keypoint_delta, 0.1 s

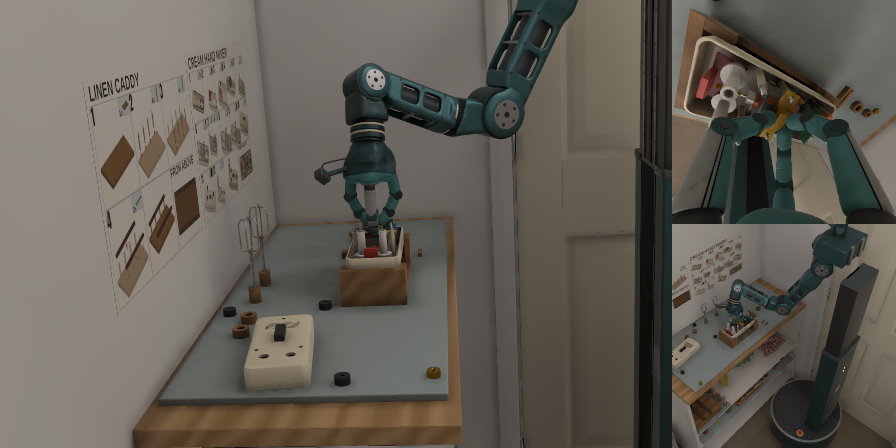R 38 397 1522, 2 96 27, 10 -27 96, 12, tips 0 -20 152, 11 6 150, -10 6 150. Base. Camera 527, -2 25 97, 100 8 0

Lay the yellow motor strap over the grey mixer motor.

R500494500498506478502494521t500493500i512507503m487508503 B500500500
